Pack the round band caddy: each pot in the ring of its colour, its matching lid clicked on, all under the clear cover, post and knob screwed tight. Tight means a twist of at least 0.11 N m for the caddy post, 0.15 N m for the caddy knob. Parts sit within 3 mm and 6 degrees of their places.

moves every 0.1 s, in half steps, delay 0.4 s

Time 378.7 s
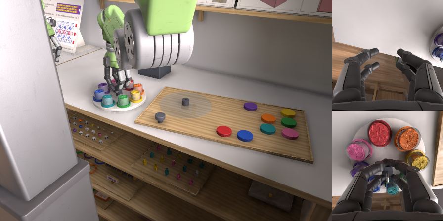C531 R453607465500600500568500427000t519496646i518506646m482505646r482495646e480546393 L382585482500600500595500470040t518528647i518472647m482472646r482528647e407541412

R502498499500608500500
R502498499500608500500
R502498499500608500500
R502498499500608500500
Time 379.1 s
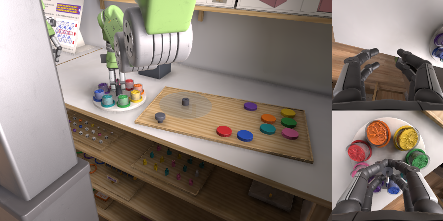C531 R453607465500600500492500400000t519496646i518506646m482505646r482495646e480548393 L382585482500600500595500470040t518528647i518472647m482472646r482528647e407541412

R502498499500608500500
R502498499500608500500
R502498499500608500500
R502498499500608500500
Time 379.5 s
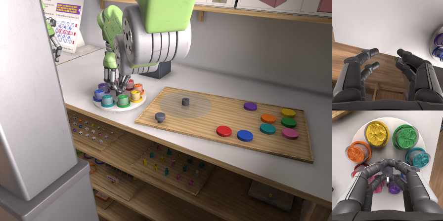C531 R453607465500600500422500438000t519496646i518506646m482505646r482495646e480550393 L382585482500600500595500470040t518528647i518472647m482472646r482528647e408541412

R502498499500608500500
R502498499500608500500
R502496499500608500500
R502496499500600500500
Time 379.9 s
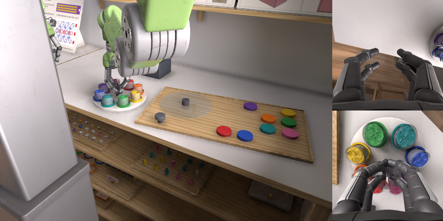C531 R453607465500600500401500515000t519496646i518506646m482505646r482495646e480551393 L382585482500600500595500470040t518528647i518472647m482472646r482528647e408541412

R500498497502582499500
R502498496502556499500
R502496499501526502500
R502498499t500519489i500474485m500474484r500526485
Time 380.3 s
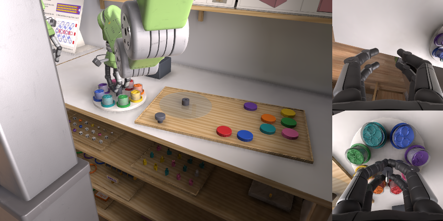C531 R453607465500600499444501583000t519496646i518506646m482505646r482495646e480552393 L382585482500600500595500470040t518528647i518472647m482472646r482528647e407541412

Rt500517490i500477487m500477486r500523487
Rt499519489i500475485m500475484r500525485
R500496497t499516491i500478487m500478487r500522487
Rt499502497i500493495m500494495r500506495
